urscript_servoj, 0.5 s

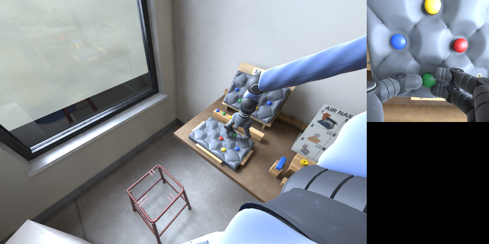R joints -43 111 10 118 -50 -3 105, 538 -576 54, 4 2 -100, 93 36 4, 14, tips 0 -21 158, 15 16 160, -15 15 160. Torso joints 746. Base. Head -25 44. Camera 129 -44 765, 65 -30 -70, -42 -91 0
servoj([-0.7466, 1.9305, 0.1741, 2.0572, -0.8805, -0.0443, 1.8411])
rq_move(231)
set_thumb([0.000, -0.021, 0.158])
set_index([0.015, 0.016, 0.160])
set_middle([-0.015, 0.015, 0.160])
set_torso([0.746])
set_base([0.000, 0.000, 0.0000])
set_head([-0.4346, 0.7756])

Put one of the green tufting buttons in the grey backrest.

servoj([-0.7823, 1.9350, 0.1834, 2.0489, -0.8549, -0.0556, 1.8386])
rq_move(254)
set_thumb([0.000, -0.017, 0.156])
set_index([0.015, 0.011, 0.158])
set_middle([-0.015, 0.009, 0.157])
set_base([0.000, 0.000, 0.0002])
